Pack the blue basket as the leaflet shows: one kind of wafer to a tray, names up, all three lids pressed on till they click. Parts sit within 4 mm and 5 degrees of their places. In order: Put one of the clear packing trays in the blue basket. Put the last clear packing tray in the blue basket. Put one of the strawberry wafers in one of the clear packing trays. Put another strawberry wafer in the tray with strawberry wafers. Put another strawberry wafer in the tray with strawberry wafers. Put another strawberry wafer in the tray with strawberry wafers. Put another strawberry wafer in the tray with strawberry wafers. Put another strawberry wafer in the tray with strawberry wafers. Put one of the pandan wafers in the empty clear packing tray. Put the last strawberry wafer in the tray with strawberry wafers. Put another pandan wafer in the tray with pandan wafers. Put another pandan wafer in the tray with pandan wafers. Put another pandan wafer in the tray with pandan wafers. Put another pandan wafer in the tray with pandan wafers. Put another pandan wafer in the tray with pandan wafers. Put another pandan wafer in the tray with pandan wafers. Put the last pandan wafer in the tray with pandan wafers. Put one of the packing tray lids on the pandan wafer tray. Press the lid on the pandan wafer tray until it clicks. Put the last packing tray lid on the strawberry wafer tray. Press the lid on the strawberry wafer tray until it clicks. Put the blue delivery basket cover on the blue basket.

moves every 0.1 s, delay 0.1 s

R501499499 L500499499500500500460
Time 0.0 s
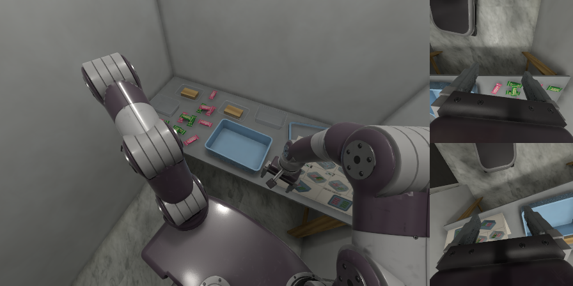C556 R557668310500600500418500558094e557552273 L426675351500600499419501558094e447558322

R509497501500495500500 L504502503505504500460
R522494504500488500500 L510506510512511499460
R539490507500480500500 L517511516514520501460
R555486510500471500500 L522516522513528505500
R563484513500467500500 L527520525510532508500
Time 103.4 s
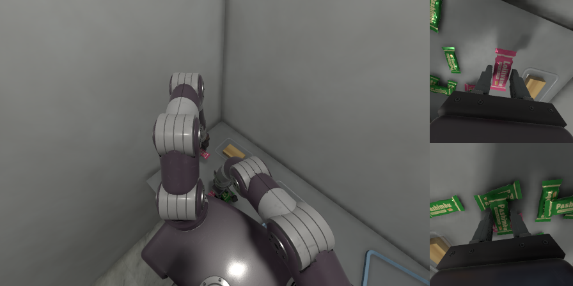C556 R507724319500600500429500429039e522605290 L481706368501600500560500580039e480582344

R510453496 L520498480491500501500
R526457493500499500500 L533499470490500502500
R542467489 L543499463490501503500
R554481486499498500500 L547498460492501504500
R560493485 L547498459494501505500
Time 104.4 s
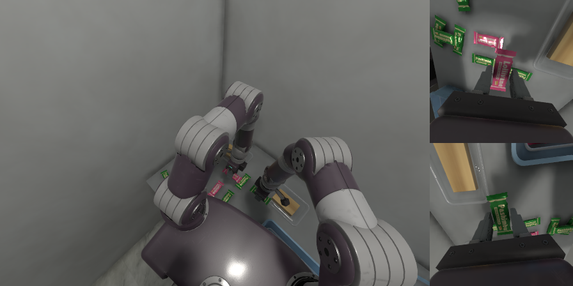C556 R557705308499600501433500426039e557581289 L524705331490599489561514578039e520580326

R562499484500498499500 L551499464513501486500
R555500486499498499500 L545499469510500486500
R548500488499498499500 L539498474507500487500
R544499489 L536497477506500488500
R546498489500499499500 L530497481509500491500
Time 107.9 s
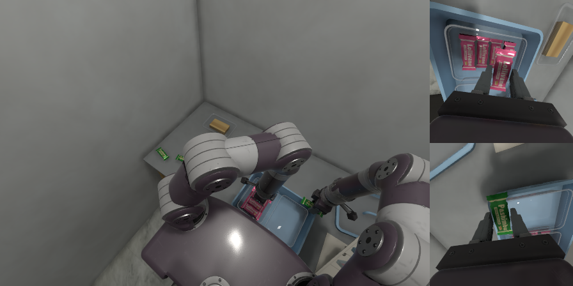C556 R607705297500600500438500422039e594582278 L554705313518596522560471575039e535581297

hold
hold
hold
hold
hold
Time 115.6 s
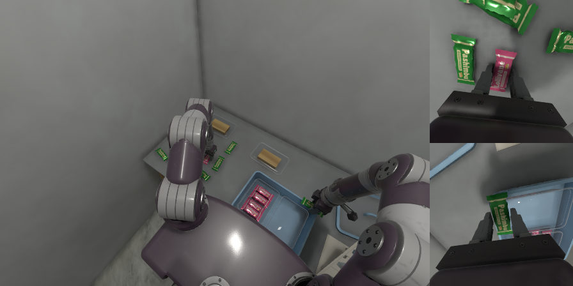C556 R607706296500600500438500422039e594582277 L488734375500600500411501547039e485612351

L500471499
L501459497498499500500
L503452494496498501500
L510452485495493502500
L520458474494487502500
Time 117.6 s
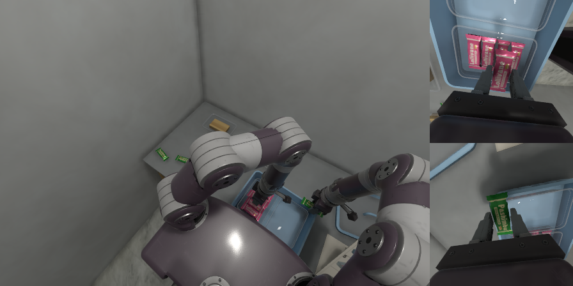C556 R607706297500600500438500422039e594582278 L548711306499600500438499422039e538585302

hold
hold
hold
hold
hold
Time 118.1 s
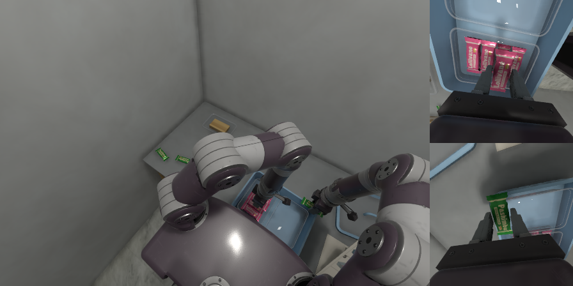C556 R607706296500600500438500422039e594582278 L549713305500600500438500421039e538586301

L499500500500500500500
hold
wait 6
L499508500
L499518499
L499523499
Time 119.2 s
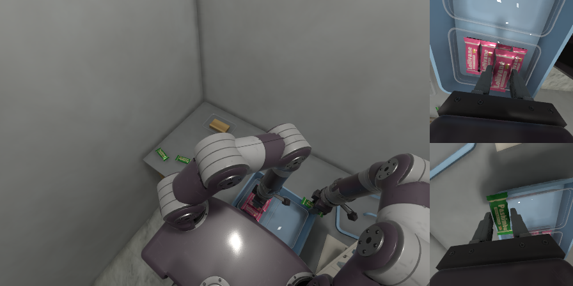C556 R607706297500600500438500422039e594582278 L549717305500600500438500421039e539590301

L499523499
L499517500
L499509500
L499506500
L499505499
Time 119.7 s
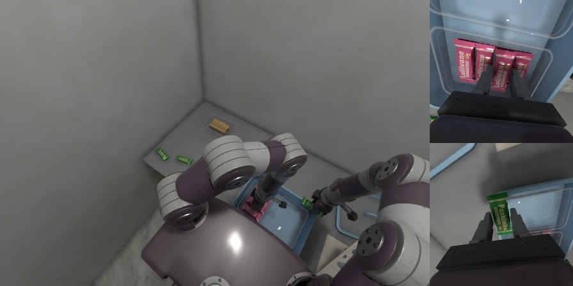C556 R607706296500600500438500422039e594582278 L549726305500600500438500421039e541599302

L499503499
L499501500500500500503
hold
hold
hold
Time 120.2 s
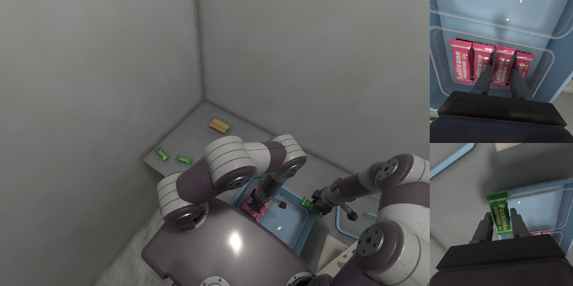C556 R607706297500600500438500422039e594582278 L549726305500600500438500421042e541599302

hold
hold
L499492500
L499483499
L499486499
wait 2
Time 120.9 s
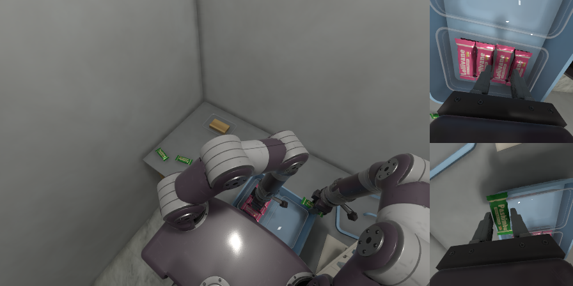C556 R607706296500600500438500422039e594582278 L549721305500600500438500421042e540595302

L499500500500500500471
L499499500
hold
hold
L500500501
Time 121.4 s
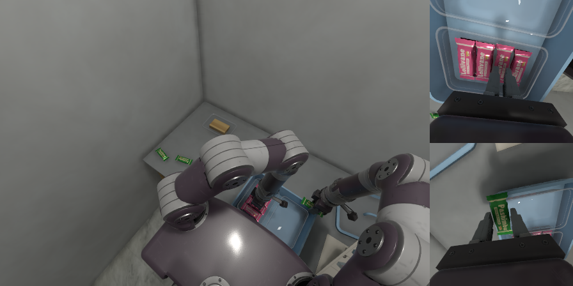C556 R607706296500600500438500422039e594582278 L549721305500600500438500421013e540595302

L506500508
L512499516
L515499520
L516499521
L517499522
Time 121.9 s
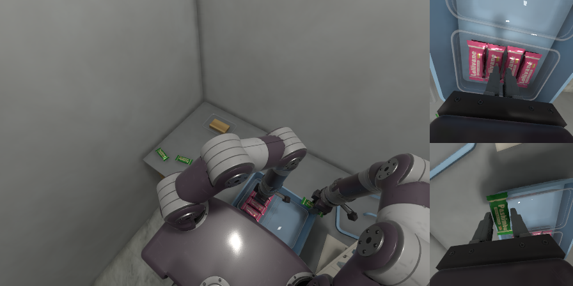C556 R607706296500600500438500422039e594582278 L555721313500600500438499421013e540596307

L516500522
L512505517501499499500
L508510511
L504507505
hold
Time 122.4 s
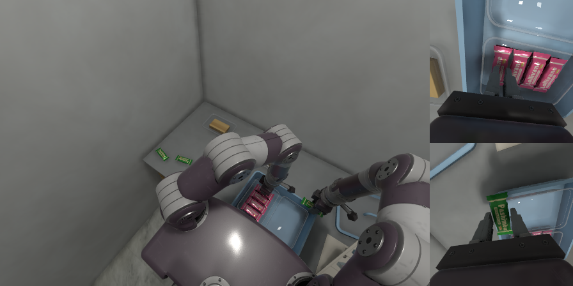C556 R607706296500600500438500422039e594582278 L561724321500600500439500421013e541601311

L499500500500500500500
hold
hold
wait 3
L499500499
L499501499
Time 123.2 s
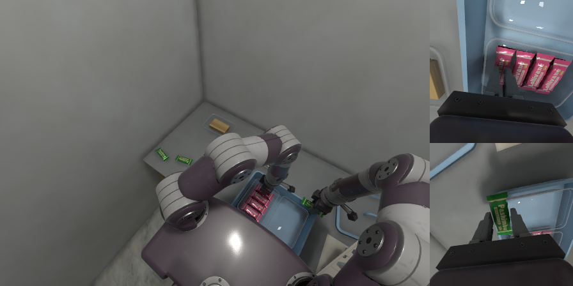C556 R607706296500600500438500422039e594582278 L562725321500600500439500421013e541601311

hold
L500500500
hold
L499500500
hold
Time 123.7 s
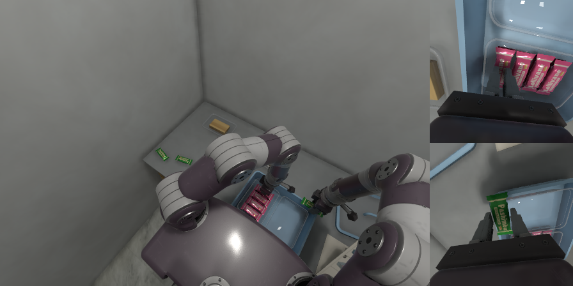C556 R607706296500600500438500422039e594582278 L562726321500600500439500421013e541602311

hold
hold
L499500499
hold
L499500500
L499500500
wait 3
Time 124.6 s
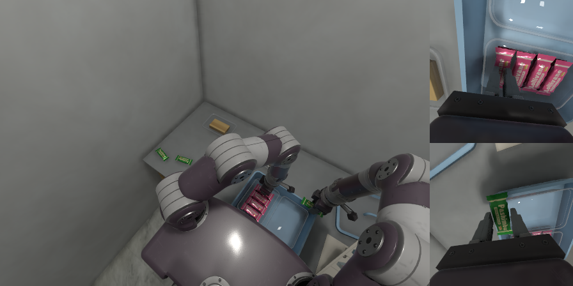C556 R607706296500600500438500422039e594582278 L562726321500600500439500421013e541602311

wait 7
L498500499
L497500498500501500500
hold
hold
L499499499
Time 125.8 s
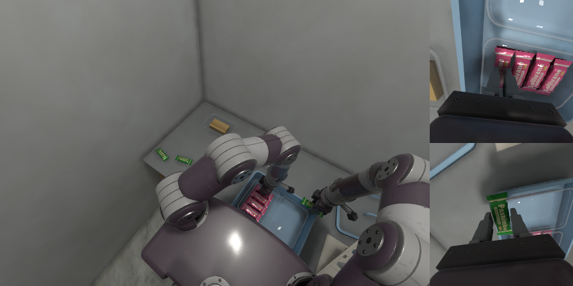C556 R607706296500600500438500422039e594582278 L561726321500600500438500421013e541602311

L499498499
L499493500
L499488500
L499482500
L499478500
L499485499
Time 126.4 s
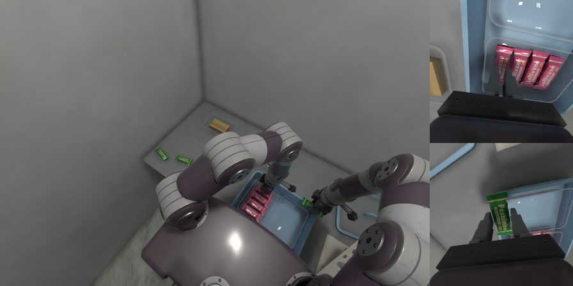C556 R607706296500600500438500422039e594582278 L561718321500600500438500421013e540595310

L499495499
hold
hold
hold
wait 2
L493501491
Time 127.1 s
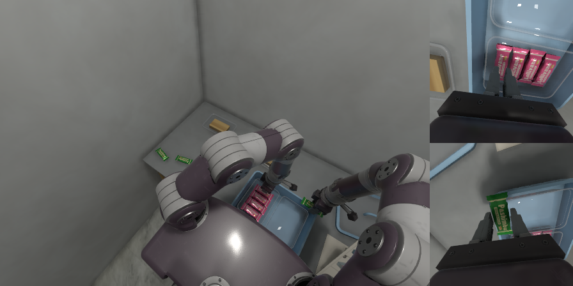C556 R607706296500600500438500422039e594582278 L561717321500600500438500421013e540594310

L488503483
L485504479
L483504477500499500500
L483505477
L485505478500499499500
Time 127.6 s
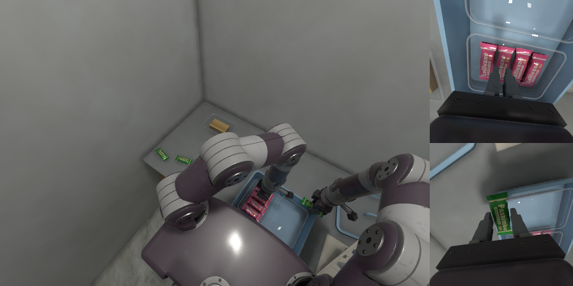C556 R607706296500600500438500422039e594582278 L553720310500600500439500421013e540594304

L488510482
L491513488
L495509494
hold
hold
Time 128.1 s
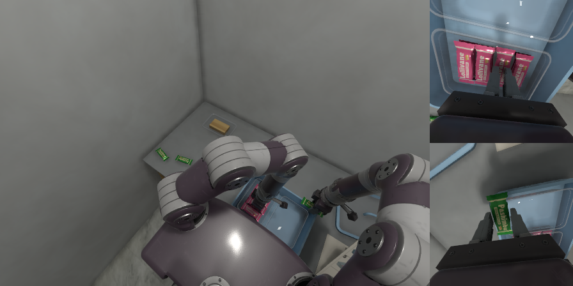C556 R607706296500600500438500422039e594582278 L550724304501600500439500420013e541598301

hold
hold
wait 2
Re500500501 L499500500e496502500
L499501500e497503501
L499501500e498503500
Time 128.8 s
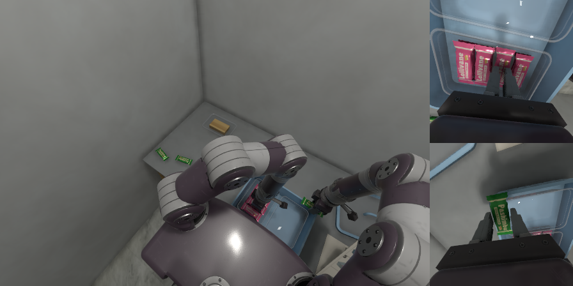C556 R607705296500600500438500422039e594582278 L550725304501600500440500420013e540598301

hold
L499500500
hold
L499500500
hold
L499500499
L499501499
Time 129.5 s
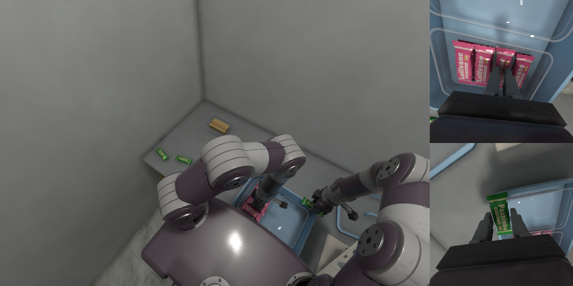C556 R607705296500600500438500422039e594582278 L550725304500600500439500420013e540598301

hold
hold
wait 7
L499500500
L498500501
L497500501500501500500
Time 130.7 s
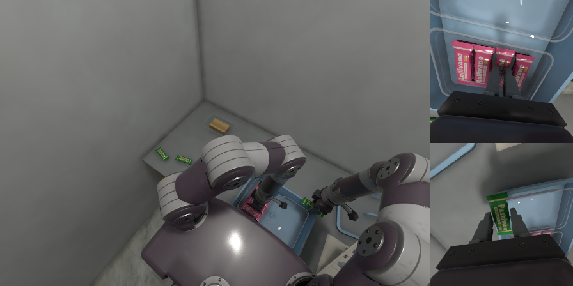C556 R607705297500600500438500422039e594582278 L549725305500600500440500420013e540598301

Re500500501 L497500501e495502501
L497500501500501500500
L497500501500501500500
hold
L499499500
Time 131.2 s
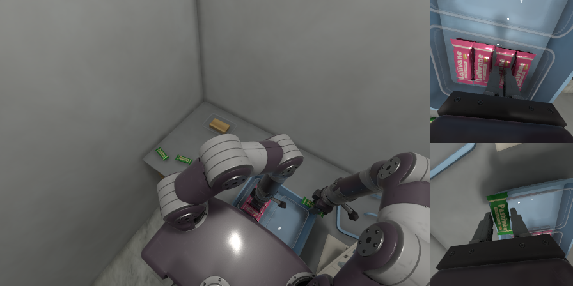C556 R607704297500600500438500422039e594581278 L549725305500600500438500421013e539598302

L499498500
L499494500
L499488499
L499481499
L499478500e492481498
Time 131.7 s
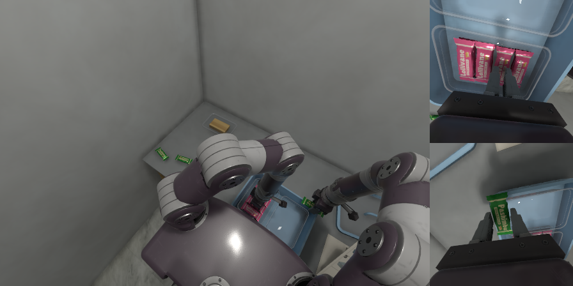C556 R607704296500600500438500422039e594581278 L548720305500600500438500421013e537593301

L499485500e493488499
Le498497500
hold
hold
hold
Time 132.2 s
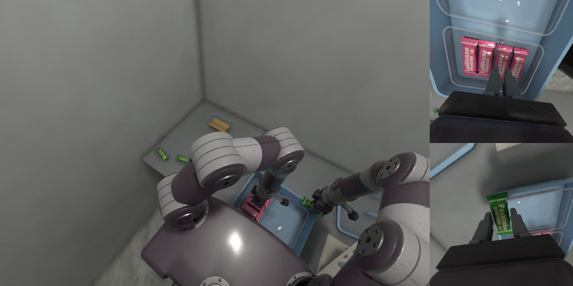C556 R607705296500600500438500422039e594581278 L548716305500600500438500421013e536590300

hold
hold
R498499500502508498500 L498486501
R496499501505515497500 L495475503
R495499502509518496500 L487478507
R495498502512519495500 L480484512500499500500
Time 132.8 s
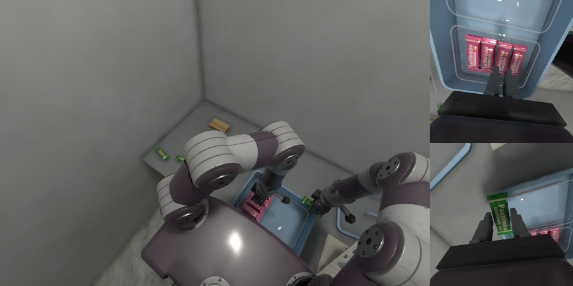C556 R606705297505600507424508435039e592580277 L546709307501600500438500421013e532583301

R496498502512519495500 L477487514
R497498502512518496500 L478489514500498501500
R497498501509514498500e497500498 L482494512500496501500e485495509
R498499500506509500500e500500502 L485499509500495500500e486500506
R498499500505508500500e502500502 L486500508500495500500e488500506
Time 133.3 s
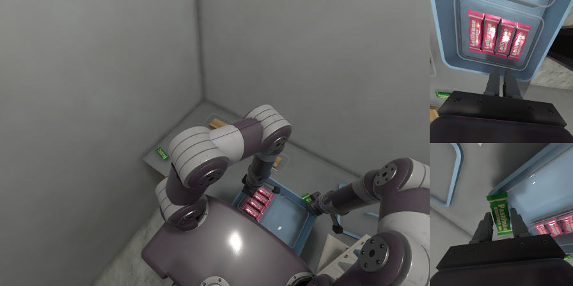C556 R605703298515596522410523463039e589580274 L536704314500600500443500418013e524578307

R498499500505508500500 L487499508500495500500
R498499499505509500500 L487499508500495500500
R499499499504509499500 L486500508500495500500
R498499500505508499500e498501502 L486499508500495500500e490500507
R497499500505509500500e500501503 L485499509500494500500e488500506
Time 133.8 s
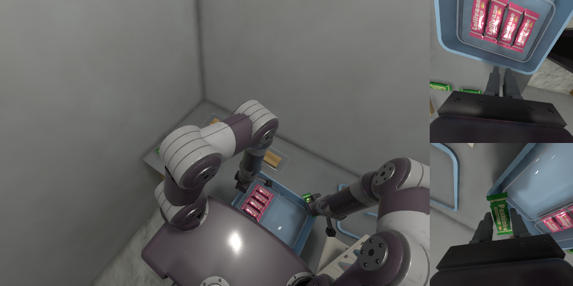C556 R605704298520594529405526482039e589581275 L528704319501600500452500412013e518578311

R495499500506518505500 L473500518500488500500
R493499499508528509500 L456500529500480501500
R491499499508533511500 L447500535500475501500
R490499499508535512500 L444500535501474501500
R491499499508535513500 L444500535501476500500
